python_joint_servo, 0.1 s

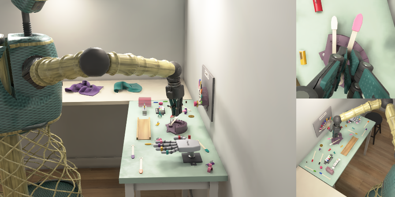R joints 132 67 39 105 -78 -66 -3, 716 -479 86, 15 9 -99, 52 -85 0, 8. Torso joints 554. Camera -6 -1924 677, 35 89 -31, 93 -37 -2
arm.servo_j([2.300, 1.171, 0.681, 1.825, -1.355, -1.144, -0.044])
arm.gripper.move(0.008)
torso.move(0.554)

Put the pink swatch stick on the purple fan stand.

arm.servo_j([2.293, 1.172, 0.678, 1.825, -1.359, -1.129, -0.044])
arm.gripper.move(0.005)
